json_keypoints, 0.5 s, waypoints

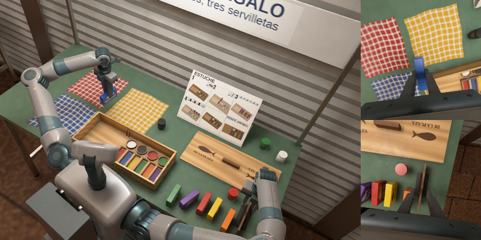R 463 -490 116, 0 0 -100, 13 -99 0, 40. L 520 449 167, 0 0 -100, 0 -100 0, 27. Base. Camera -245 -503 1390, 55 34 -77, 60 -80 8
{"right": {"points": [462.5, -489.9, 236.3, 458.8, -460.0, 116.4, 466.5, -519.6, 116.3]}, "left": {"points": [520.4, 449.5, 286.6, 520.1, 425.6, 166.6, 520.3, 473.0, 166.5]}, "base": [0.0, 0.0, 0.000]}

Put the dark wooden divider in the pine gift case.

{"right": {"points": [463.4, -493.2, 175.4, 458.7, -462.9, 55.5, 467.0, -522.4, 55.2]}, "left": {"points": [520.3, 449.7, 287.0, 520.0, 429.1, 167.0, 520.2, 469.8, 166.9]}}
